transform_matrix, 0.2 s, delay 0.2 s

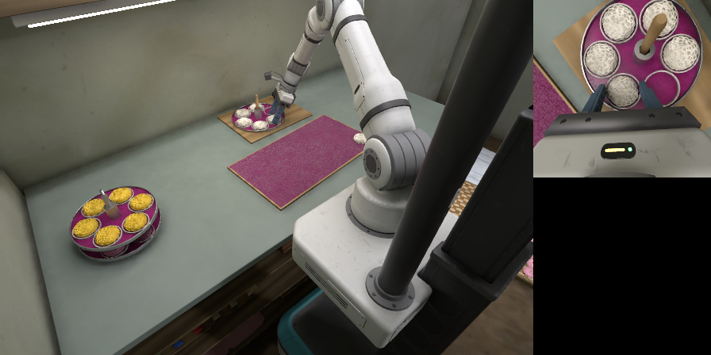R 682 -151 833, 21 37 -90, 88 -48 1, 61. Base. Camera -183 499 1469, 61 -42 -67, -60 -80 -4
matrix: 0.428 0.880 0.207 0.682 0.797 -0.476 0.373 -0.151 0.426 0.005 -0.905 0.833; gripper: 0.061
base: 0.000 0.000 0.000

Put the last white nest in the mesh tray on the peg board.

matrix: 0.429 0.879 0.207 0.662 0.797 -0.476 0.372 -0.163 0.426 0.005 -0.905 0.861; gripper: 0.072
